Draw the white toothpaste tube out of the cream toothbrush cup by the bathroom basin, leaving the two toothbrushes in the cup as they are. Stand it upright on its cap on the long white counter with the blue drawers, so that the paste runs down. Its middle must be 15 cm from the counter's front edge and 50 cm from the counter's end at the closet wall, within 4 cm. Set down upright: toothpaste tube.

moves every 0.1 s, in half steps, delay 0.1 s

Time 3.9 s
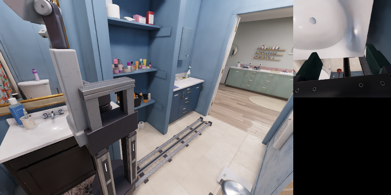C525 R314631505500600500571500571094e334582490

hold
R489500496500498500500
R473500489500494500500
R446500476500488500500
R420500465500482500500
R402500460500478500500
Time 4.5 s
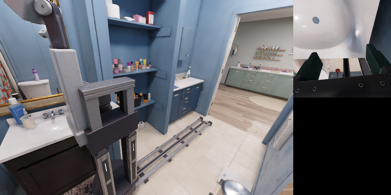C525 R307630502500600500567500574094e329582488

R396500457500478500500
R396500457500478500500
R395500455500478502500
R395500455498476502500
R398500457498476500500
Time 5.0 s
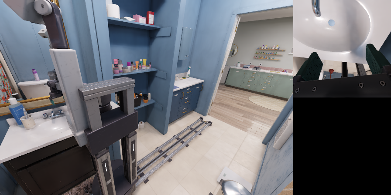C525 R281631491500600501551499586094e306582481

R398500457500476500500
R396500457500478502500
R396500457500478502500
R398500457498478500500
R402500458498478500500
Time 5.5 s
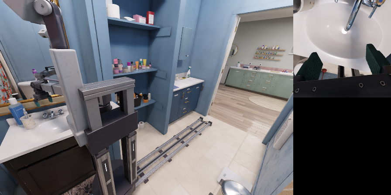C525 R254631480500600501532499595094e281582473

R404500460500480500500
R424500468500484502500
R446500476500488502500
R473500489
R489500496500496500500
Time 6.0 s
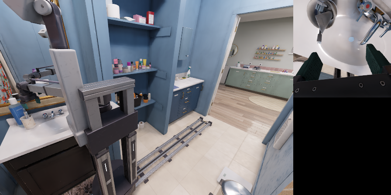C525 R235631472500600500518500598094e260582466

hold
R500500500
hold
R496500499500502500462
R484500493500506500500
R466500484498510500500
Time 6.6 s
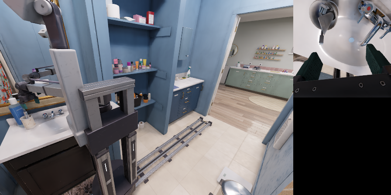C525 R234630472500600500518500598094e259582466

R444500476498514500500
R435500472500518500500
R444500476500516500500
R464500483500510502500
R484500493
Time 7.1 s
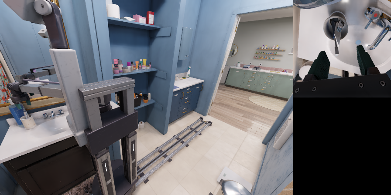C525 R222631467500600500529500596056e246582462

R495500497
hold
R500500500
hold
R500506502
R500518500e498518502
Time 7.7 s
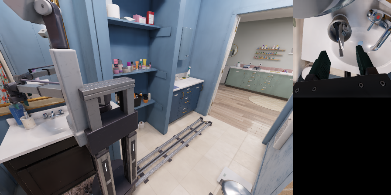C525 R220631465499600500531500595056e245582461

R500534500e498534502
R500550500e498544500
R500560500e498548502
R500560500e498548500
R500560500e498548500
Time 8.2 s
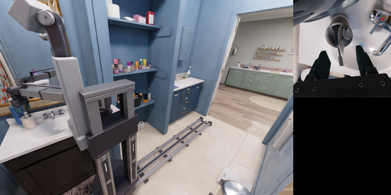C525 R220640466499600500531500595056e245590461

R500558500e498548500
R500548500e498548502
R500530500e498530502
hold
hold
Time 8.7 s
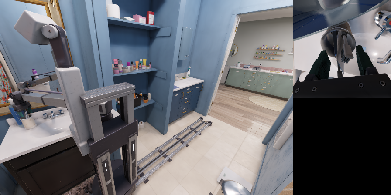C525 R220650466499600500531500595056e245602461

hold
hold
R500500500500500500460
R500500500500500500460
R500500500500500500460
R500500500500500500460
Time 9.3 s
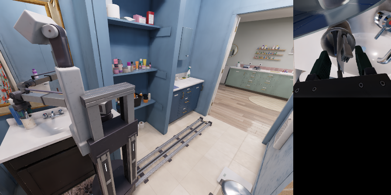C525 R220650466499600500531500595048e245601461

R500500500500500500460
R500500500500500500465
hold
hold
hold
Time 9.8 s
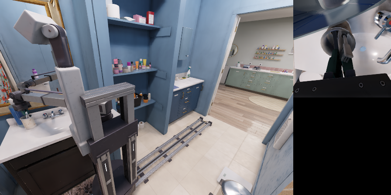C525 R220650466499600500531500595006e245601461

hold
hold
hold
hold
R500494500e498494502
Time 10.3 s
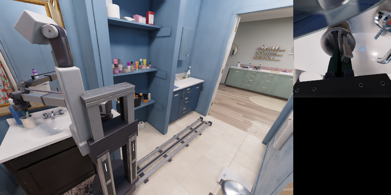C525 R220650466499600500531500595005e245601461

R500482500e498482502
R500470500e498470500
R500458500e498462500
R500448500e498454500
R500438500e498452500
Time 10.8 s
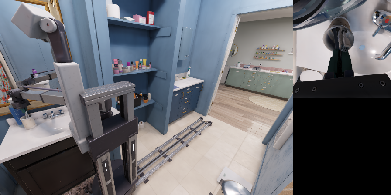C525 R220644466499600500531500595005e245596461

R500438500e500452500
R500438500e500454500
R500438500e500452500
R502436500e500454500
R500438500e500454500
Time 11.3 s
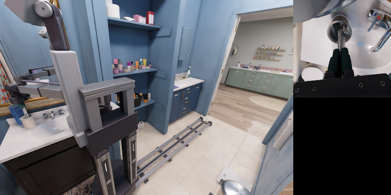C525 R220631466499600500531500595005e245583461

R500440500e498454500
R500438500e498454500
R500438500e500452500
R500438500e498452500
R500438500e498452500
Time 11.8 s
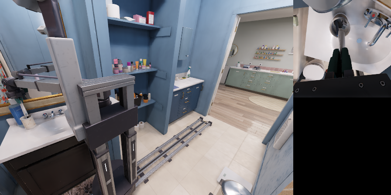C525 R220619466499600500531500595005e245571461

R500438500e500454500
R500438500e498454500
R500440500e498452500
R500446500e500452500
R500456500e500458500
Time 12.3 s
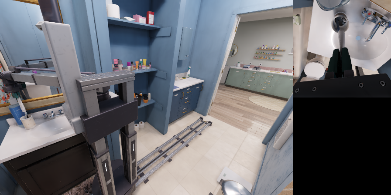C525 R220606466499600500531500595005e245559461

R500472500e500474500
hold
hold
R516502487500498500500
R533500473500494500500
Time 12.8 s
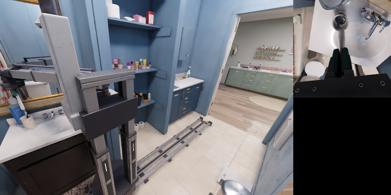C525 R220601465499600500531500595005e245553461

R558500454500490500500
R574500439500488498500
R584500428500486498500
R586500428500484500500
R588500428498484500500
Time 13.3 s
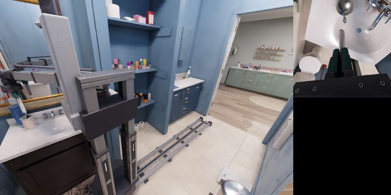C525 R236601452500600500522500598005e259553450

R588500428498484498500
R586500428500484498500
R584500430500484500500
R586500430500486500500
R586500428500486498500
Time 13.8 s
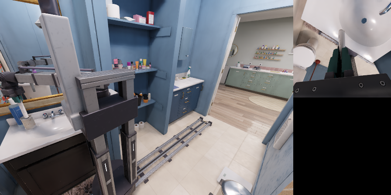C525 R258601434499600500508500600005e281553434

R586500428500484498500
R586500428498484500500
R586500430498484500500
R586500428500484498500
R586500428500484498500
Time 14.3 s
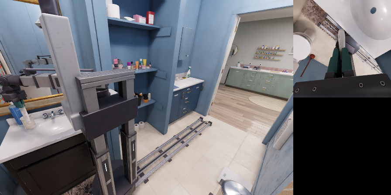C525 R280601415500600500494500600005e303553420

R586500428500486500500
R586500428498486500500
R586500428498484498500
R586500428500484498500
R584500428500484500500
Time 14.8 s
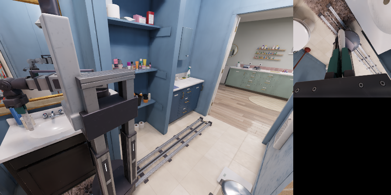C525 R302601397500600500480500598005e324553406

R582500431500486500500
R576500438498488498500
R556500452498490498500
R537500468
R515500485500496500500
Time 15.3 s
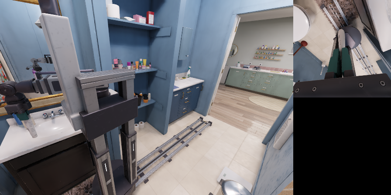C525 R320601382500600500470500595005e341553395

R505500495
R500500498
hold
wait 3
B500497500
B499493500
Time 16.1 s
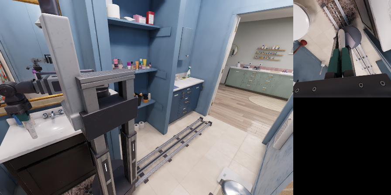C525 R321601381500600500469500595005e343553393

B498487500
B498481500
B497476500
B497471500
B496466500
